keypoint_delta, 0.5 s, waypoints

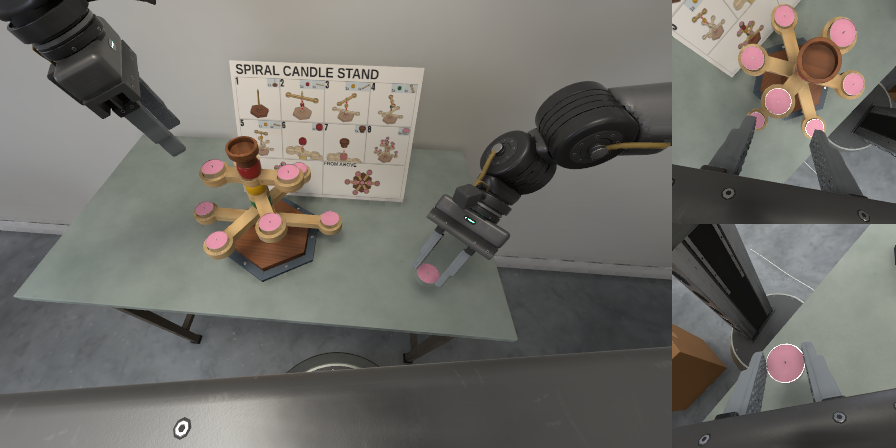R 162 414 188, -50 72 -49, -70 0 71, 36. L -233 229 316, 24 96 12, 43 1 -90, 56. Base. Head -4 55. Camera 1269, 0 82 57, 100 0 0

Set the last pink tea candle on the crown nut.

R428406515436498567497498523 L495491492497501499498501499 B500500500 E501500
